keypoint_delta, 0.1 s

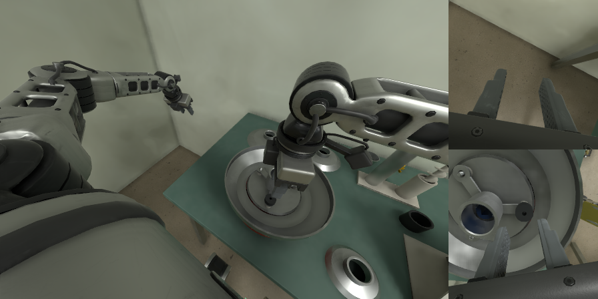R 118 291 181, 0 100 0, -23 0 -97, 34. L -185 393 662, 17 87 47, 94 0 -33, 40. Base. Head 35 45. Camera 490, 0 71 71, 100 0 0

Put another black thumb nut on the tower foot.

L500500500 B500500489
